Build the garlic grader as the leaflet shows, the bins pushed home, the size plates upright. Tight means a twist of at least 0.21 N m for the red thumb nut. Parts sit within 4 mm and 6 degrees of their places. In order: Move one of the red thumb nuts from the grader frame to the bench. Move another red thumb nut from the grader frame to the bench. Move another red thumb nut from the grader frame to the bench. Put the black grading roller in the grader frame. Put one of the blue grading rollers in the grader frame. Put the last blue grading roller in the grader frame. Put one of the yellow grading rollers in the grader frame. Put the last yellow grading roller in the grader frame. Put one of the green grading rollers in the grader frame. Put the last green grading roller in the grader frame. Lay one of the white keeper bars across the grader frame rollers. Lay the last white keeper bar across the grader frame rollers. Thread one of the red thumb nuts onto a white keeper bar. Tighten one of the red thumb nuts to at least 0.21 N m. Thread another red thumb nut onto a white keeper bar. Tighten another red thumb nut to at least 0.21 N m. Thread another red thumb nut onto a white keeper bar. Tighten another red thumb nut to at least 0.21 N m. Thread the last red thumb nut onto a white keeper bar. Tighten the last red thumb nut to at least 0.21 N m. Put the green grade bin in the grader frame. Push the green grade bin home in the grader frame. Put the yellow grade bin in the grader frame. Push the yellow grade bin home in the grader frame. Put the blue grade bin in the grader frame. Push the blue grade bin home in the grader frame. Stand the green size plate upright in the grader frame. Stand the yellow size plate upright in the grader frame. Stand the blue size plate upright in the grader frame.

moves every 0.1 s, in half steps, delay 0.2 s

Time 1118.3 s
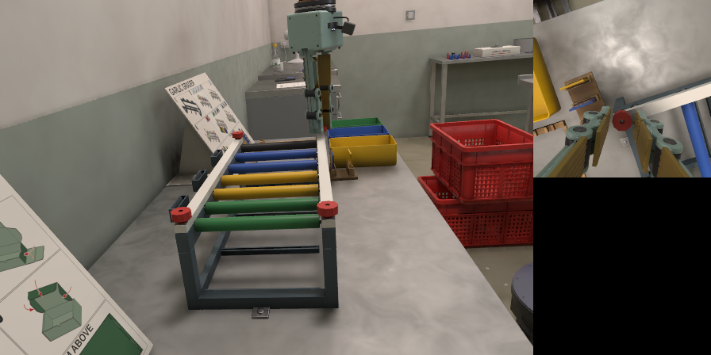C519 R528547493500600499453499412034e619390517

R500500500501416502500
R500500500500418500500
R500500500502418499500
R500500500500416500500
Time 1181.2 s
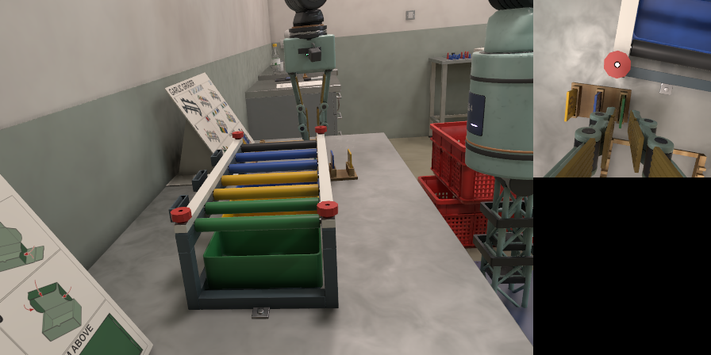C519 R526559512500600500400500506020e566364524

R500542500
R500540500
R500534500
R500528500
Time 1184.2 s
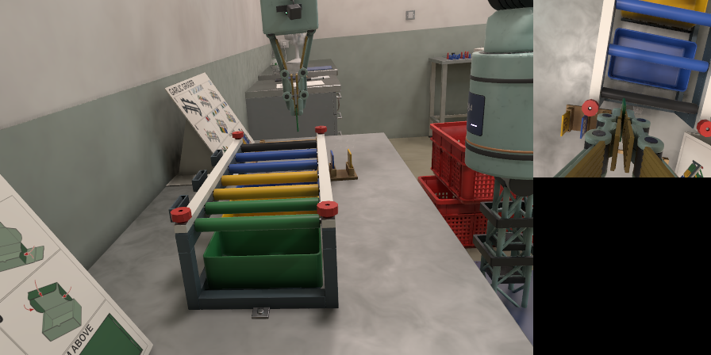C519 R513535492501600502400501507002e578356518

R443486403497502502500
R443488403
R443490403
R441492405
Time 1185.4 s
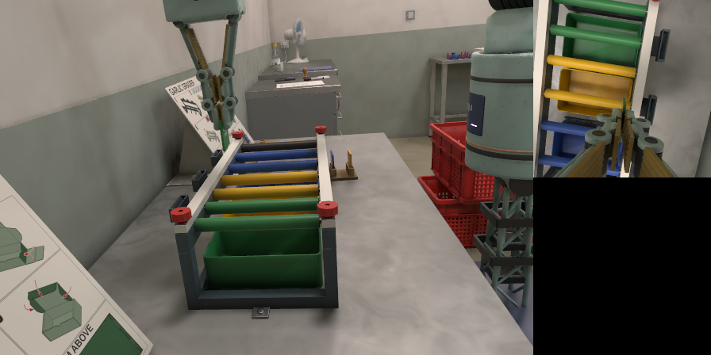C519 R477528431502600502400502509002e564386487

R442520406
R449532419497502502500
R460540435
R474540459
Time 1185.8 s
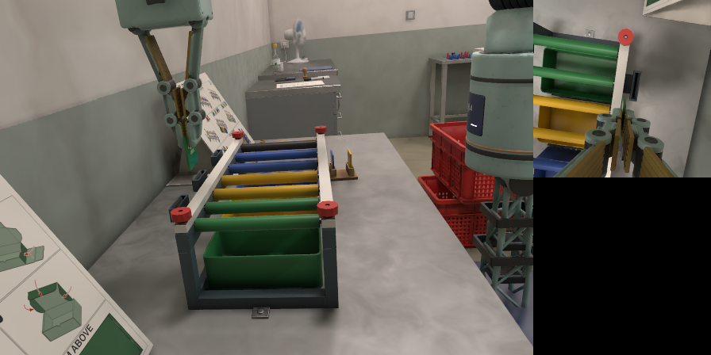C519 R465530412501600502400501510002e557406476

R485536479
R493522493
R499512498
hold
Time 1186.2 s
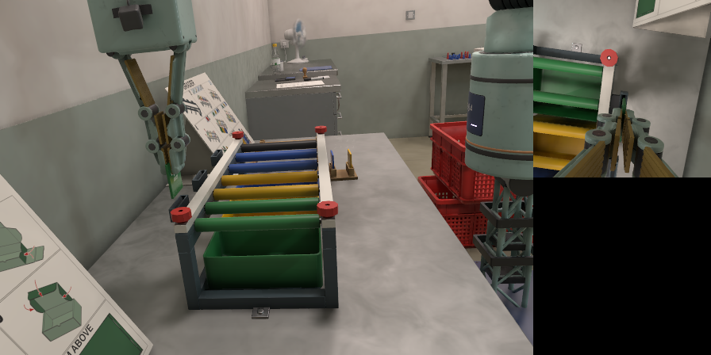C519 R460538404501600501401501511002e552423470

R500500500
hold
hold
hold
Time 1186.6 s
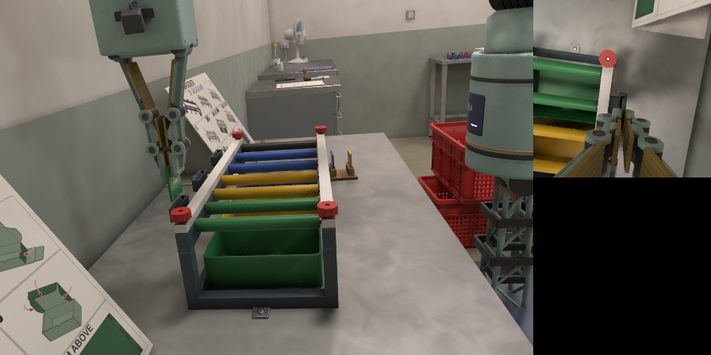C519 R460539404500600500401500511002e553422470

hold
R502504499
R503506501
R503508501
R500508500
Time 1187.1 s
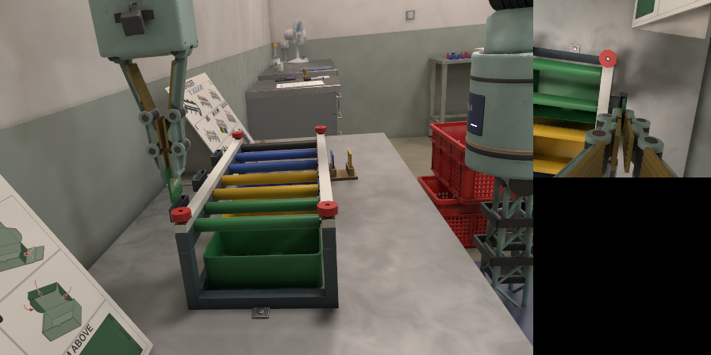C519 R460539404500600500401500511002e553422470

R500510500
R500510500
R500508500
R500508500
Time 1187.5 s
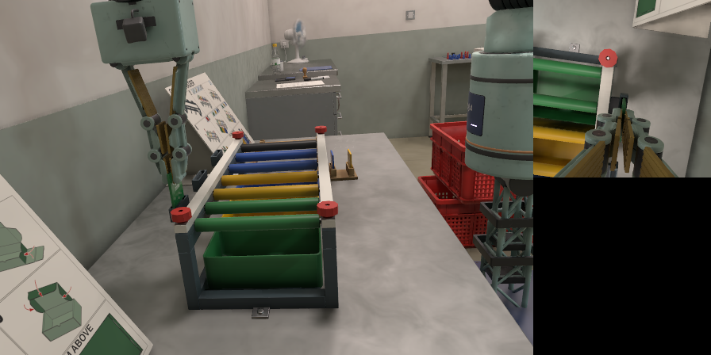C519 R461541404500600500401500511002e552423470

R500510500
R500510500
R500510500
R500510500
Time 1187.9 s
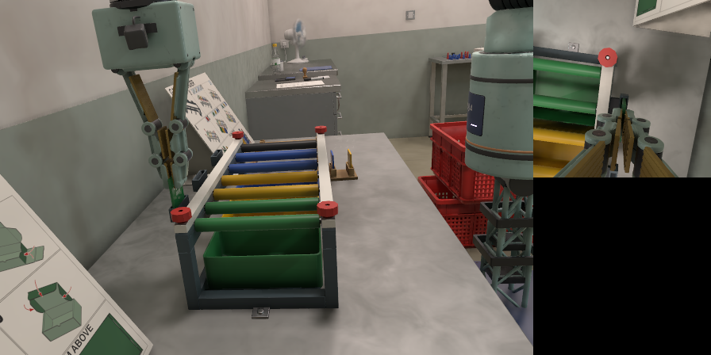C519 R461543404500600500401500511002e552424469

R500510500
R500508500
R500506500
hold
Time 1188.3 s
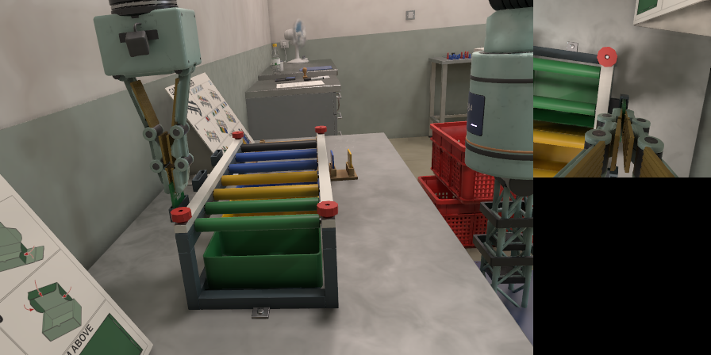C519 R461545404500600500401500511002e552425469

hold
R500500500
hold
hold
hold
R500500500500500500513
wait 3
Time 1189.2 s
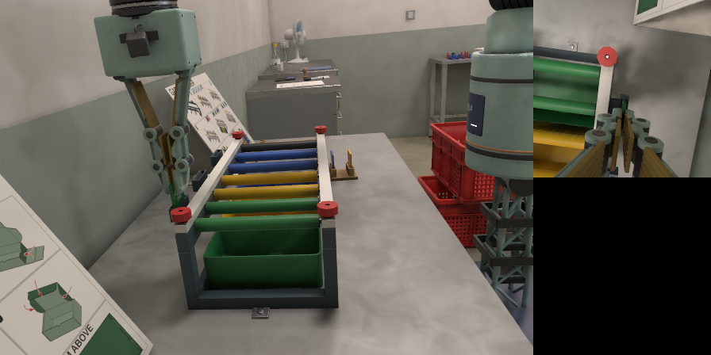C519 R461545404500600500401500511004e552425469

R500492500
R500472500
R507454507
R525448529
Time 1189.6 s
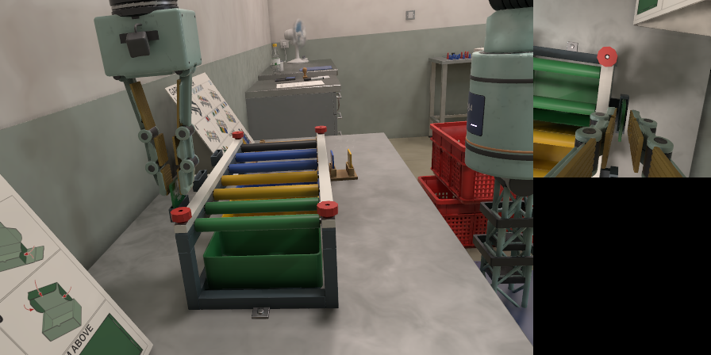C519 R461545404500600500401500511019e552425469

R545458554
R560472573500498500500
R569484581
R572492586
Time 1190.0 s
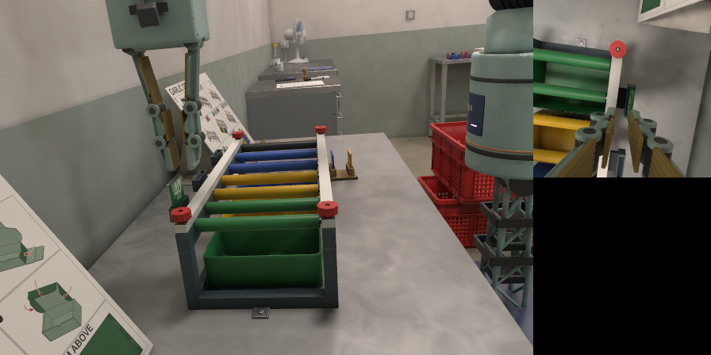C519 R465536410500600500401500511019e556410473

R570494588
R570496588
R570496588
R571496585504498495500
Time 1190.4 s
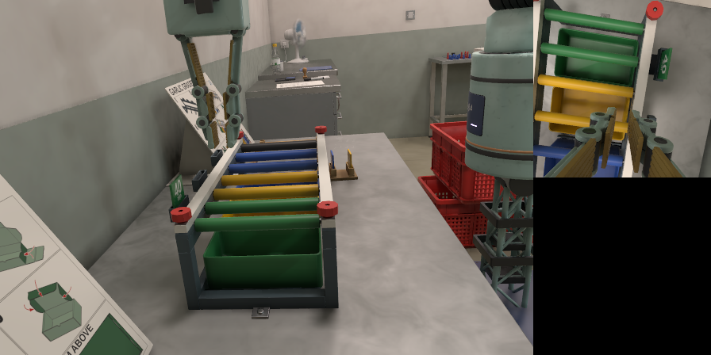C519 R480534427498600499400498510019e565387484

R571498585
R570498588
R570498588
R571498585
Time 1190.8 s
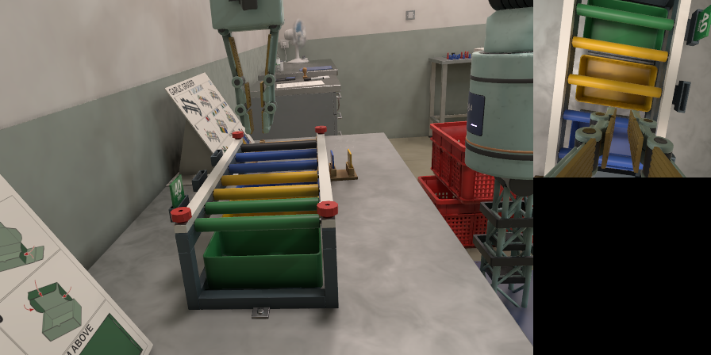C519 R495533445498600499400498509019e573371494

R569502586
R569504586502498496500
R569506586
R569508586
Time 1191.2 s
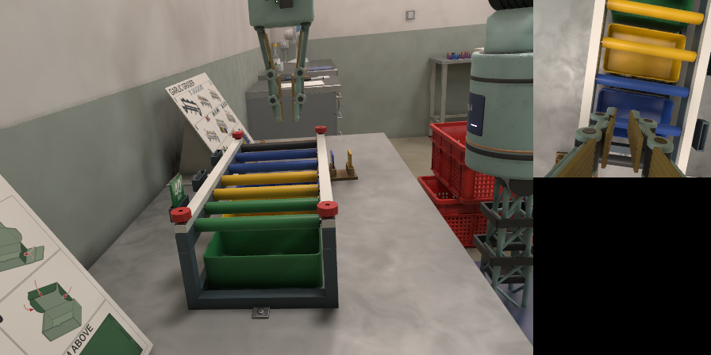C519 R510533464498600499400498509019e580360503

R569512586
R568516584
R567522583505498497500
R567530583
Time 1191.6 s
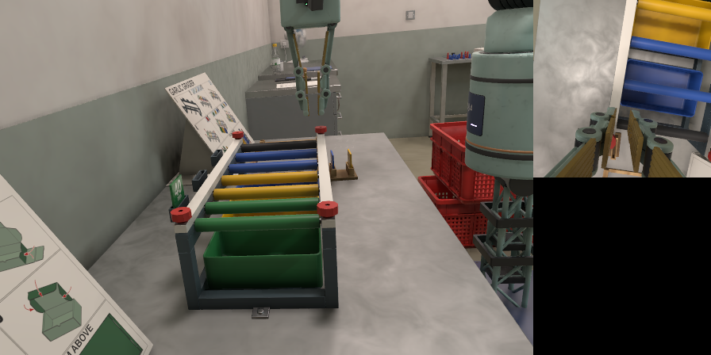C519 R525535482498600498400499508019e585352513

R565540579
R560552576
R550564562
R536570545
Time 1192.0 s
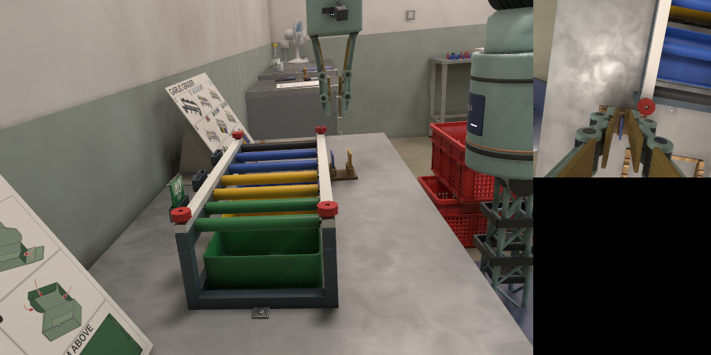C519 R539541499499600499400499507019e586349520

R522566528
R511552512
R505534504
R503514501
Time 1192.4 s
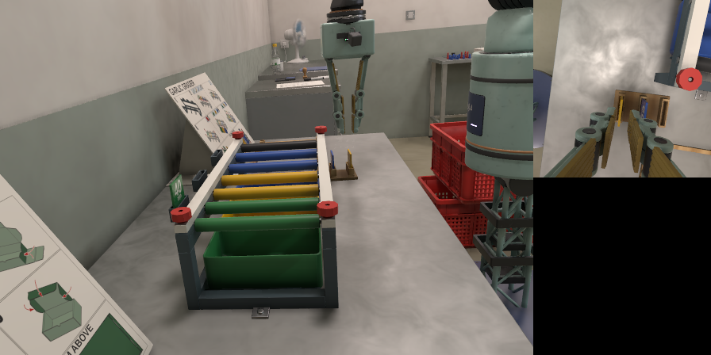C519 R548555510499600500400499507019e576356521

R500504500
hold
hold
R498516501500498500500
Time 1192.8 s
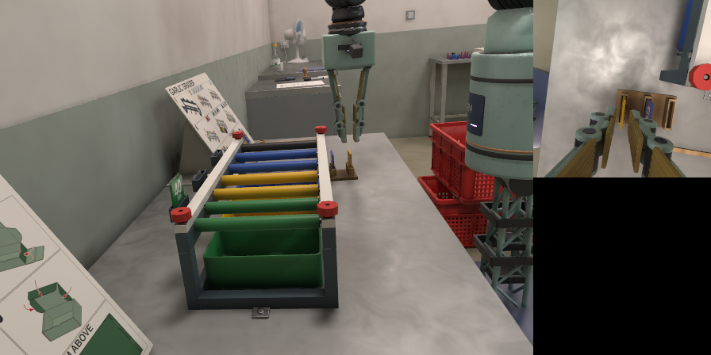C519 R548559510500600500400500507019e573359519

R498532504
R497542502
R500540500
R500534500
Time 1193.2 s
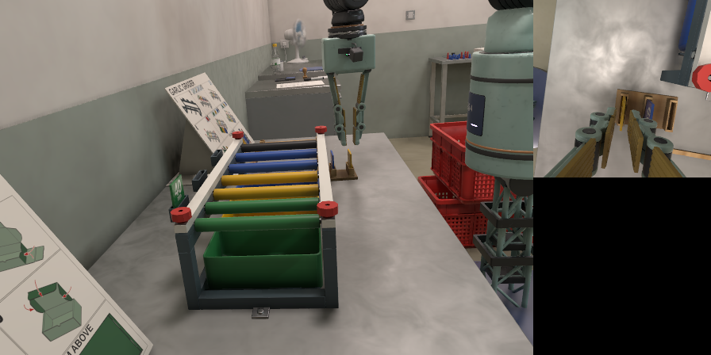C519 R548562511500600501400500506019e570362519

R500528500
R500516500
R500508500
R500504500
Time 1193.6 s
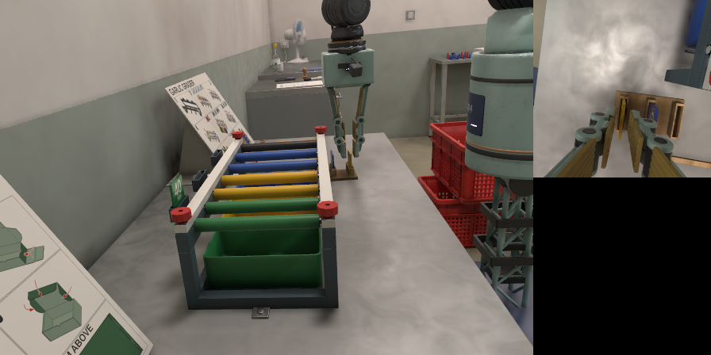C519 R548570511500600501400500506019e564369516

hold
hold
R500500500500500500481
hold
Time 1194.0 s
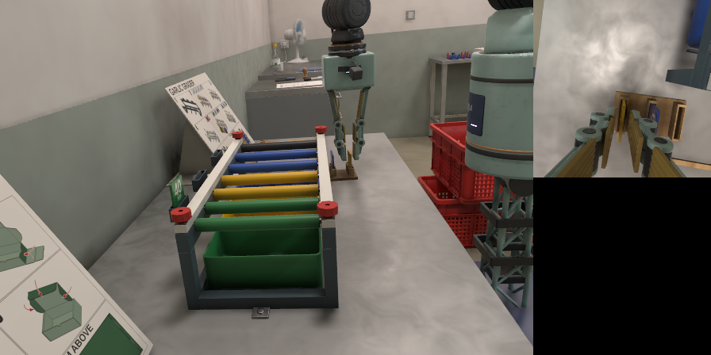C519 R548571511500600500400500506019e563370516

R500500500
hold
hold
hold
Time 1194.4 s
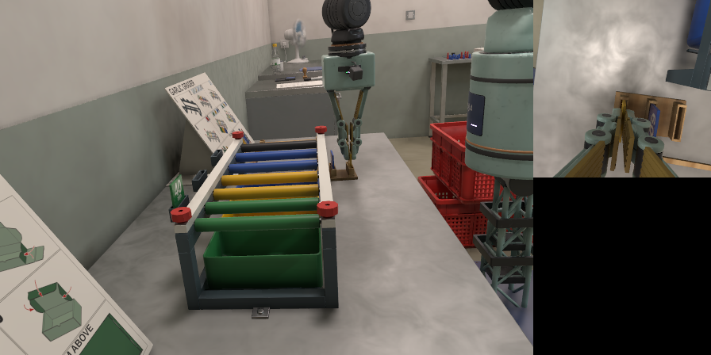C519 R548571511500600500400500506003e563370516

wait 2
R500478500
R500456500
R501430502
R500416500
R499398498
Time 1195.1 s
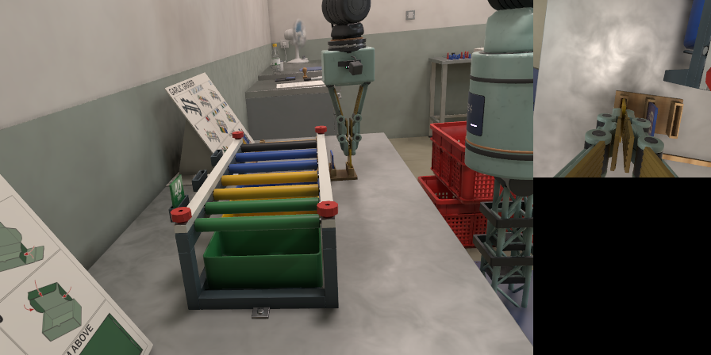C519 R548567511500600500400500506002e567366517

R492392491
R472402473
R448420453
R430440437
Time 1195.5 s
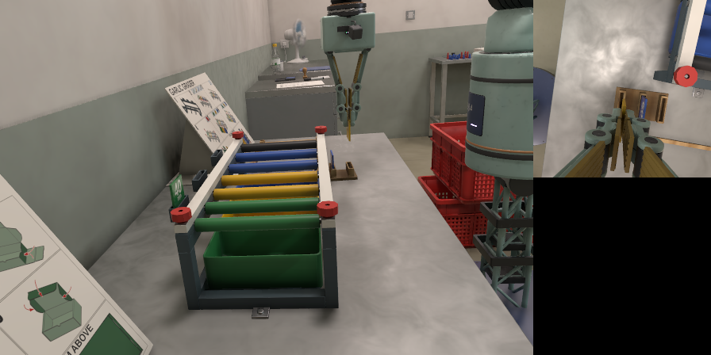C519 R547546510499600500400499506002e583350523

R421456431
R415468427498502501500
R413476424
R413480424
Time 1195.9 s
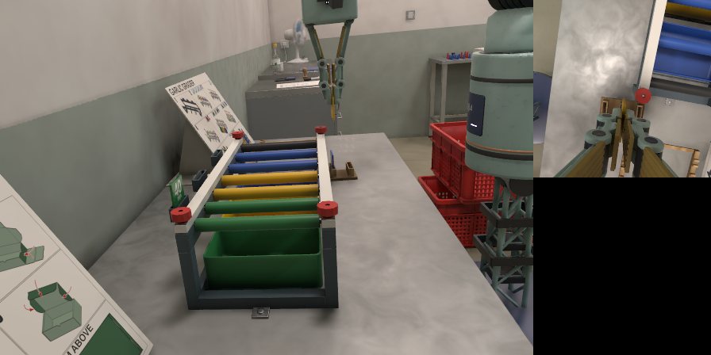C519 R535532499501600501400501506002e589346521

R415484423
R412488422498502504500
R413490424
R412492422
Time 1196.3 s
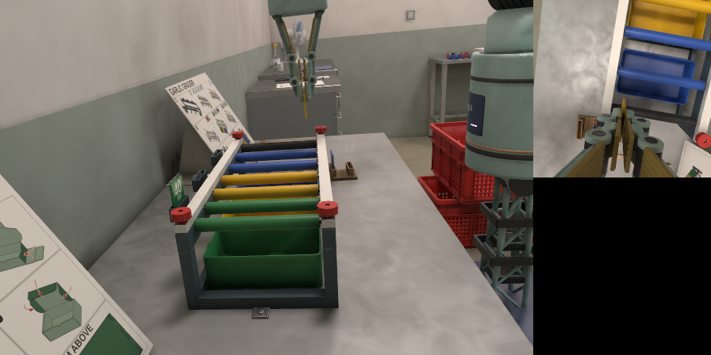C519 R517527483502600502400501507002e584352514

R412494422496502505500
R412498422
R413502424
R412506422498502504500
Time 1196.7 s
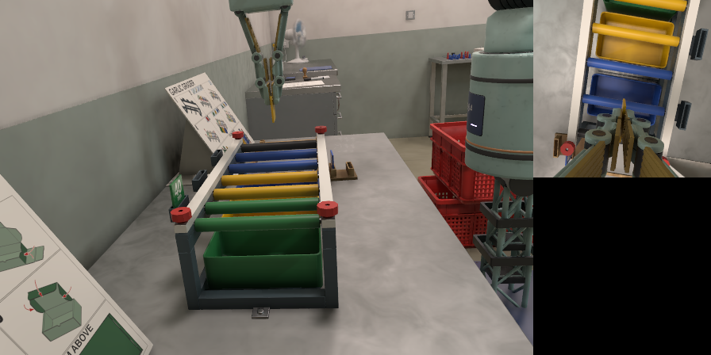C519 R499524467502600502400501508002e576362506

R414510421
R415520423
R417530429
R429544440496502505500
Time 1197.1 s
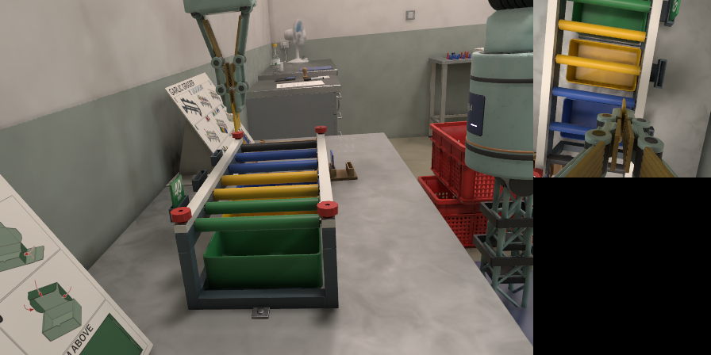C519 R481525450502600502400502510002e566376497

R445554453
R468552471
R485542486
R495524496
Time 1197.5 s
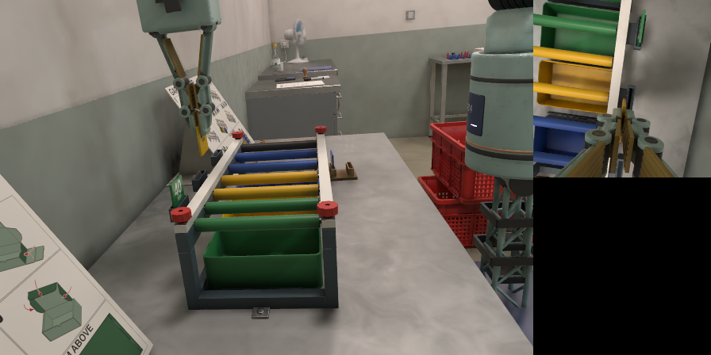C519 R466533438502600502401502511002e556395489

R499512498
hold
hold
hold
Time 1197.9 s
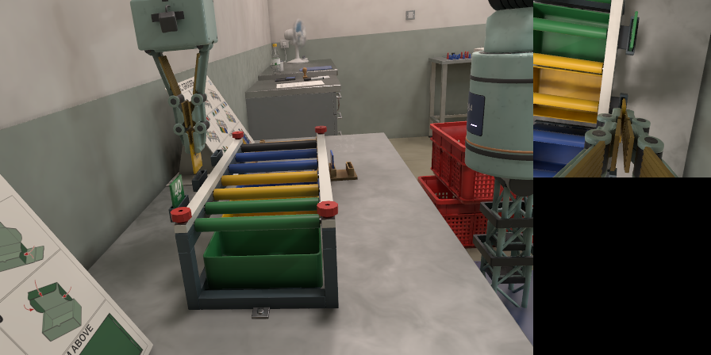C519 R464538436500600500401500511002e554398488

R500504500
R498506501
R498508501
R500510500
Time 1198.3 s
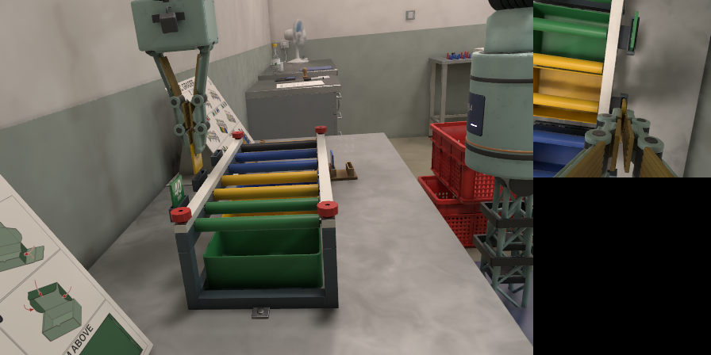C519 R464539436500600500401500511002e554398488

R500510500
R500512500
R500510500
R500512500
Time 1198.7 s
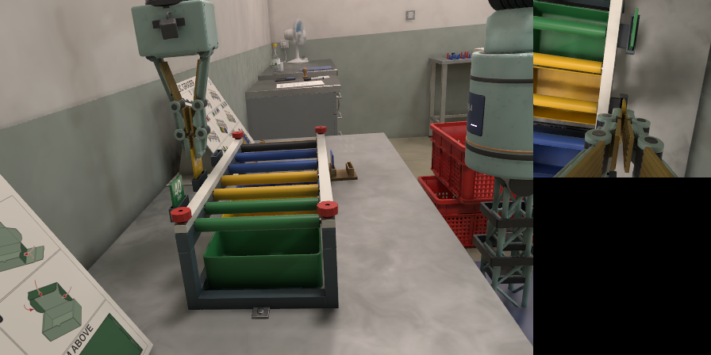C519 R464541436500600500401500511002e554399487

R500510500
R500510500
R500510500
R500512500
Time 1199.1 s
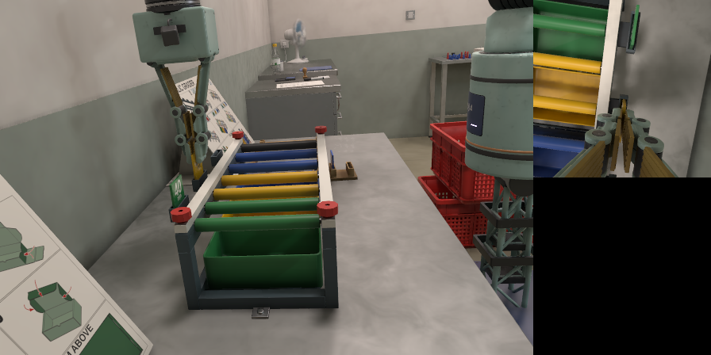C519 R464543436500600500401500511002e553401487

R500510500
hold
hold
hold
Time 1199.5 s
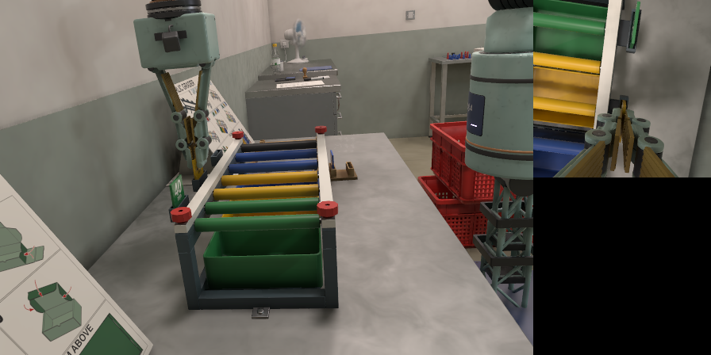C519 R464545436500600500401500511002e553402487

R500500500500500500513
hold
hold
hold
hold
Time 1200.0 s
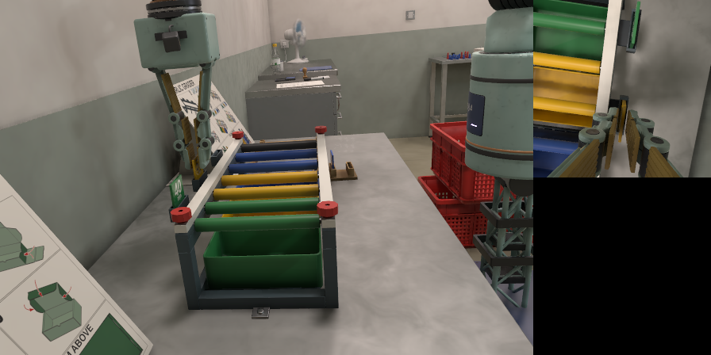C519 R464545436500600500401500511018e553402487

hold
R500488500
R500464500
R512448511
R533446533
R554460557
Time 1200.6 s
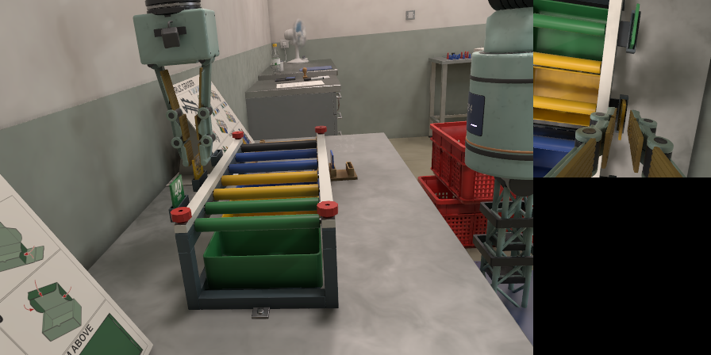C519 R464542436500600500401500511019e553400487

R569478571499498498500
R577494580501498497500
R580502583
R580502583
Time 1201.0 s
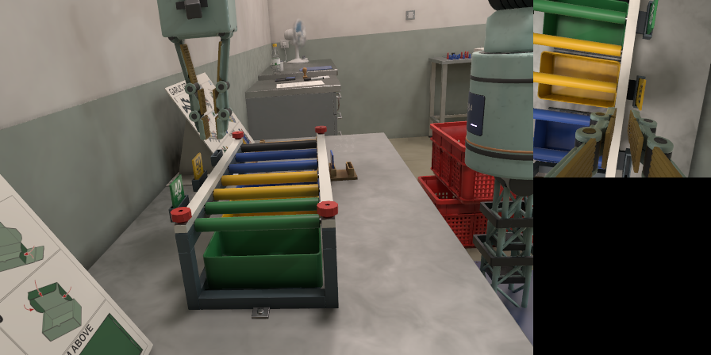C519 R474534446499600499401499510019e561384494

R581502582502498496500
R580504581
R580504583
R579504582
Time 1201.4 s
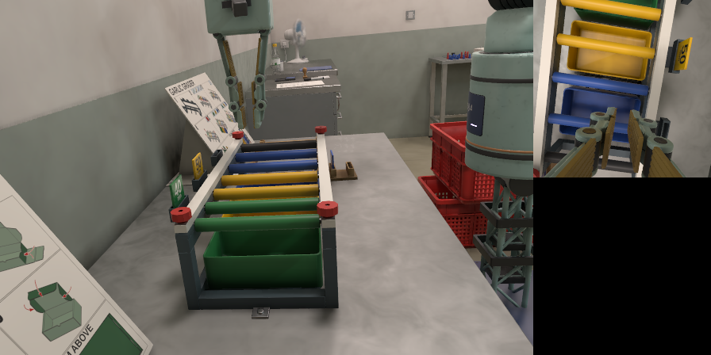C519 R491534464498600499400498509019e569369504

R580504581504498495500
R579504582
R580506583
R579512582502498496500
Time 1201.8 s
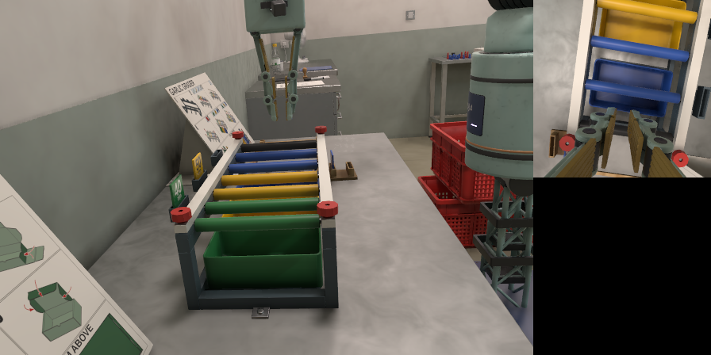C519 R508535481498600499400498508019e576359512

R577520580
R572536576
R567556568
R552572554
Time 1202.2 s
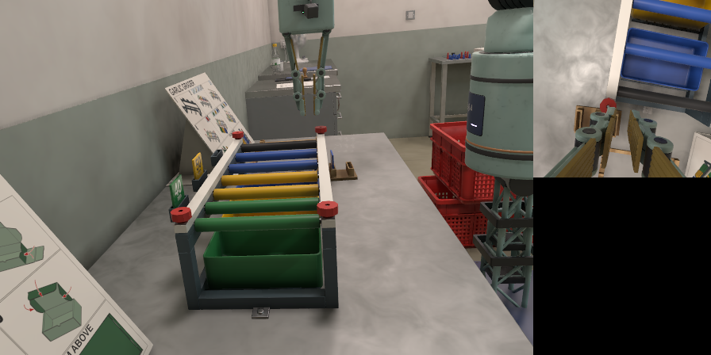C519 R525538498498600499400498507019e582351521

R535578537
R519568521503498498500
R507554507
R504532502
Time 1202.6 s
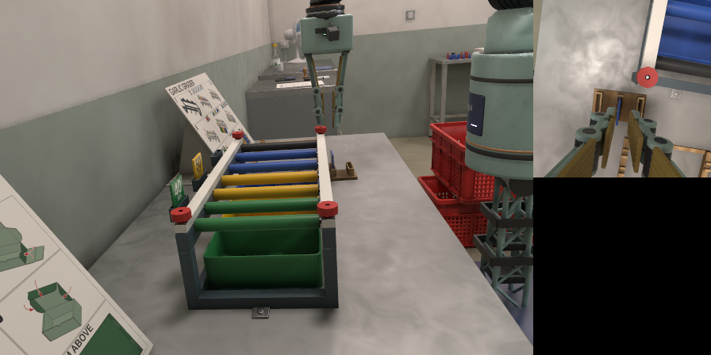C519 R536551510499600499400499507019e575356524

hold
R500502500
hold
hold
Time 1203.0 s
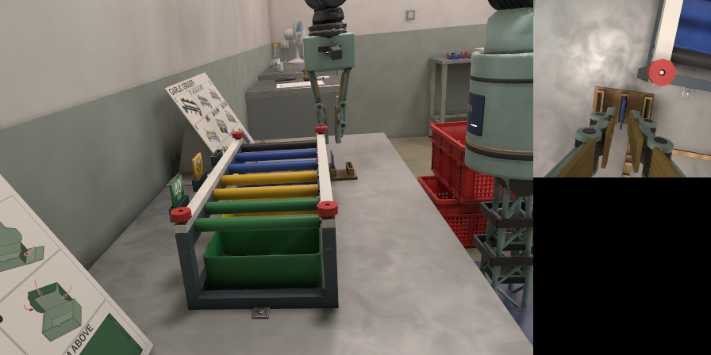C519 R537559511500600500400500506019e569362522

hold
R501516502
R499532503
R499542503
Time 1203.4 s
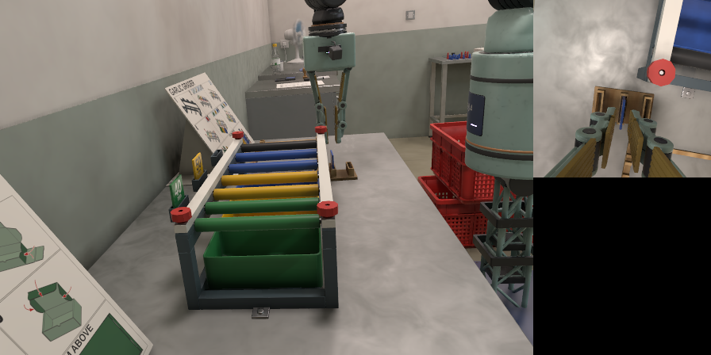C519 R537559511500600500400500506019e569362522

R498538501
R500534500
R500528500
R501518502
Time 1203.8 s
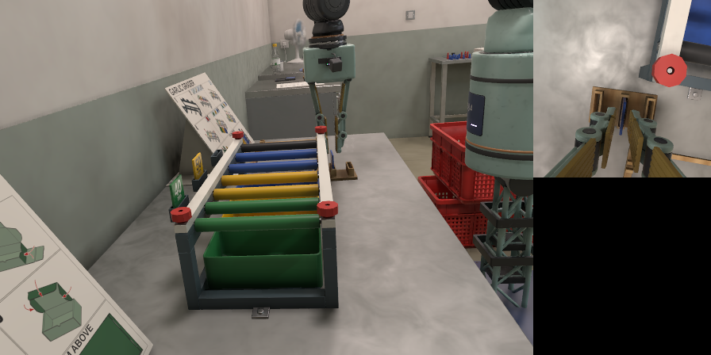C519 R537567511500600500400500506019e564368520

R500508500
R500502500
hold
R500500500500500500481
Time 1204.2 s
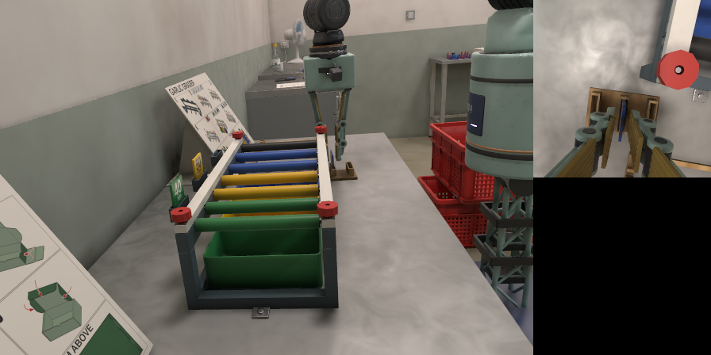C519 R537571511500600500400500506019e561371519

hold
hold
hold
hold
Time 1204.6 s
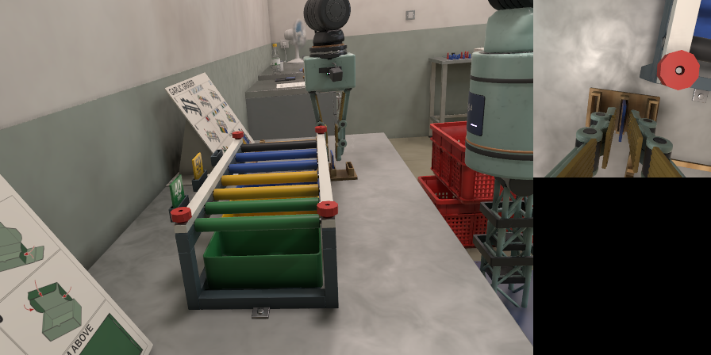C519 R537571511500600500400500506012e561371519

hold
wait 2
R500480500
R500458500
R500434500
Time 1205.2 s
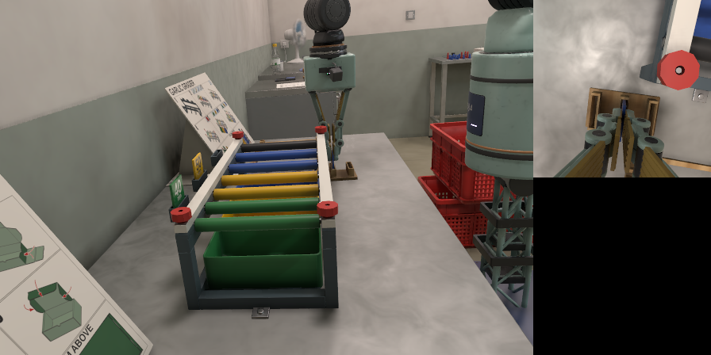C519 R537571511500600500400500506002e561371519

R500422500
R500406500
R495398496
R478402486
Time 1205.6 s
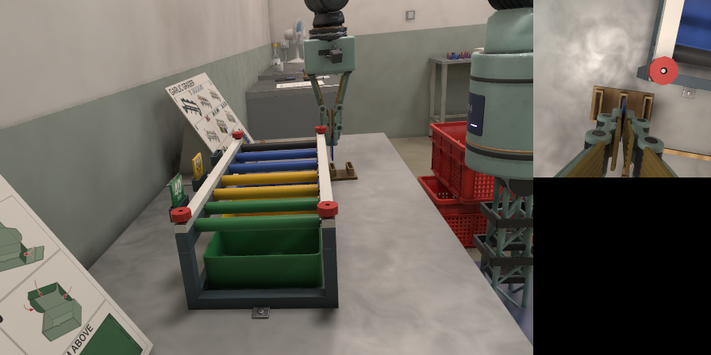C519 R537559511499600500400499506002e570361522

R457412476501502497500
R434428465
R419444457
R410460451500502500500
